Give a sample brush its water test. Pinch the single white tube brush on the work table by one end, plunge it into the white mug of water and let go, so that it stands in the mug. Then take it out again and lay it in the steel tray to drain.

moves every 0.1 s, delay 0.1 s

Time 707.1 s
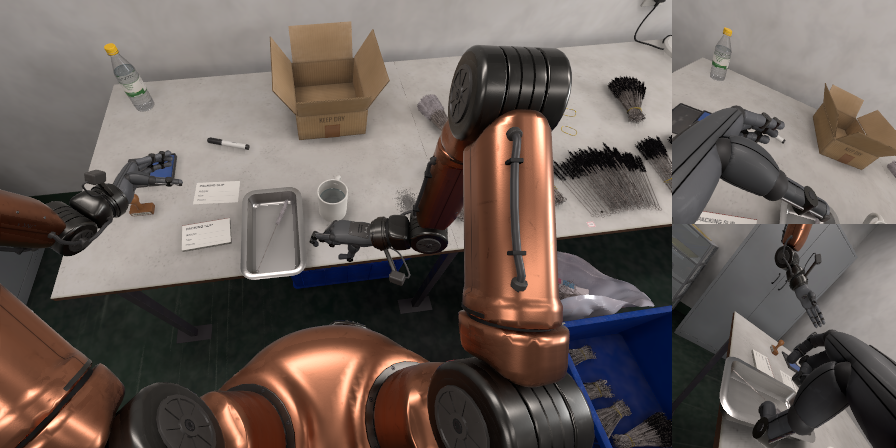C560 R494661327447585497417449523033t513508592i513570592m505537562r492534555e544560324 L416637362585530543549483415081t513510603i518411604m503411605r489410602e401555285

hold
hold
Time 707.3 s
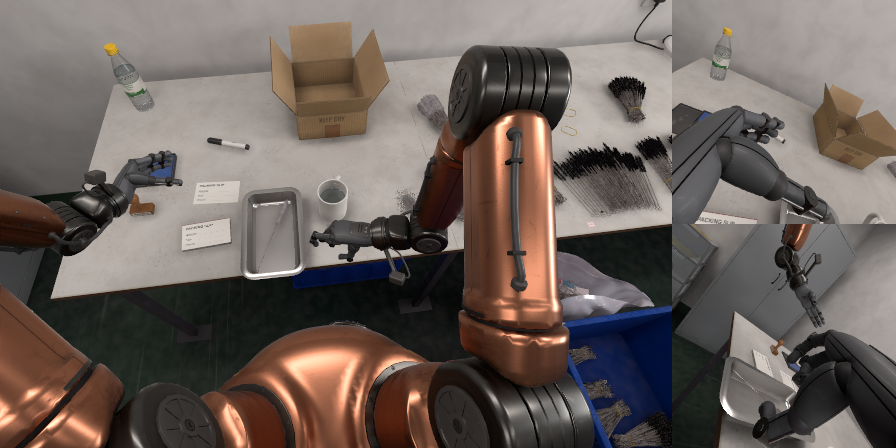C560 R494661327447585497417449523033t513508592i513570592m505537562r492534555e544560324 L416637362585530543549483415081t513510603i518411604m503411605r489410602e401555285

hold
hold
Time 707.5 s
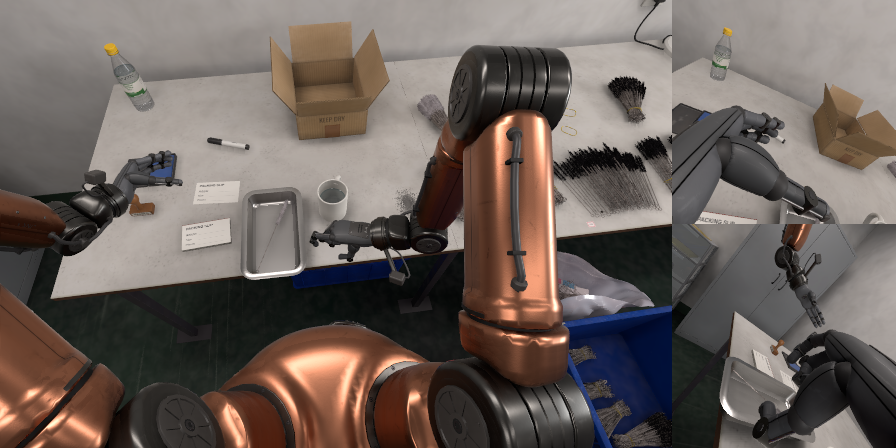C560 R494661327447585497417449523033t513508592i513570592m505537562r492534555e544560324 L416637362585530543549483415081t513510603i518411604m503411605r489410602e401555285

done
